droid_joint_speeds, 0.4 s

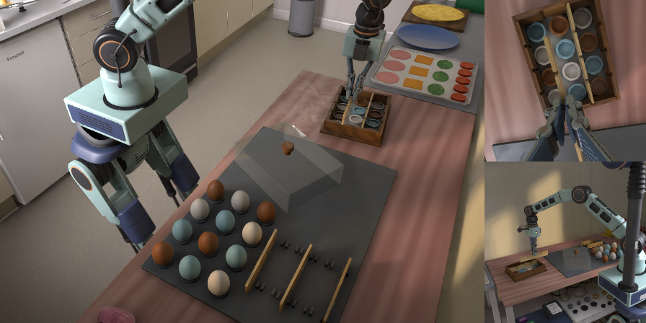R joints -28 46 7 68 -3 66 -61, 552 337 127, 0 4 -100, 100 10 0, 4. Torso joints 374. Base. Camera 737 -642 720, -36 65 -67, 87 49 0

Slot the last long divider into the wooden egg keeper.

[-0.19, 0.28, 0.02, -0.34, -0.03, 0.05, 0.16, 1.00, 0.000, 0.000, 0.000, 0.000]
